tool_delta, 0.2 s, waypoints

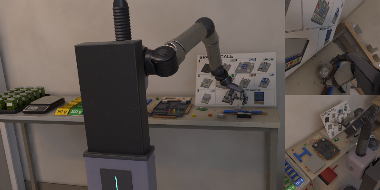R 448 506 1638, 0 100 0, 95 0 -31, 47, tips 13 9 105, 20 68 106, 5 69 105, -8 34 55. Base. Camera 550, -2 25 97, 100 8 0

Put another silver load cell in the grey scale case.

R498503525500500502466t500512500i500488500m500488500r500500500 B500500500
